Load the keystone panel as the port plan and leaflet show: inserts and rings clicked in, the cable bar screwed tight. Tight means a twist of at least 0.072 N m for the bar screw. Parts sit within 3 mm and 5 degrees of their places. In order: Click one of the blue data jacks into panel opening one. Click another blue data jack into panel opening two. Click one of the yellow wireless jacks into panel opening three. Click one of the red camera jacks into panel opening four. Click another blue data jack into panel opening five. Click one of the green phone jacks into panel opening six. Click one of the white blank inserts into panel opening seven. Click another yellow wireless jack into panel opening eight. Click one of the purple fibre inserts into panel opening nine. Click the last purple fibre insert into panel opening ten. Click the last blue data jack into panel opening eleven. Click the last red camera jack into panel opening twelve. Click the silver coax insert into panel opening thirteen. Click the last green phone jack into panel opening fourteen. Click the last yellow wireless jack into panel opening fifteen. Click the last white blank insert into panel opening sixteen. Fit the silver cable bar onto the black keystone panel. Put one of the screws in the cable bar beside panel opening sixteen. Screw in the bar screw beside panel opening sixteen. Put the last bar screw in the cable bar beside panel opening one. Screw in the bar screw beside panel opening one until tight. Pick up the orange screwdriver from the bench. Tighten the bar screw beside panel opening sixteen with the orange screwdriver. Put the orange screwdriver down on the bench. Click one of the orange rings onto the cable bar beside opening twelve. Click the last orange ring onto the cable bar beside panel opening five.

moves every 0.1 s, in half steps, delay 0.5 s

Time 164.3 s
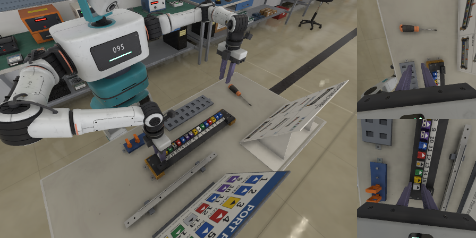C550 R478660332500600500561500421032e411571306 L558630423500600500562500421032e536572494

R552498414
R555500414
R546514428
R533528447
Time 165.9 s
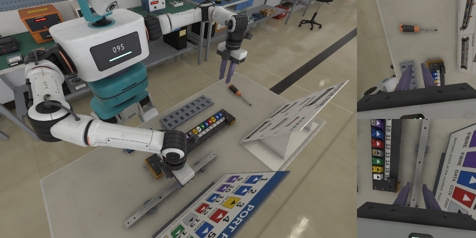C550 R496659303500600500562500421042e423577312 L558630423500600500562500421032e536572494

R501512501
R501504501
hold
R500498500500500500460
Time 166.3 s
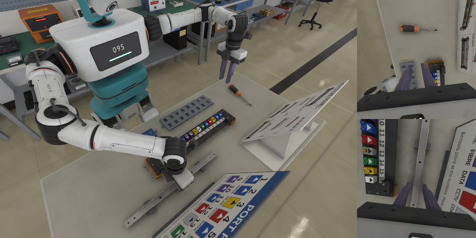C550 R496668303500600500561500421042e424581313 L558630423500600500562500421032e536572494

R500498500500500500460
R500500500500500500460
hold
R500500500500500500464
hold
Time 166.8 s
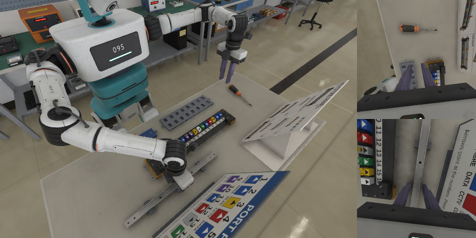C550 R496670303500600500561500421042e424583313 L558630423500600500562500421032e536572494

R500498500
R500484500
R500466500
R500440500
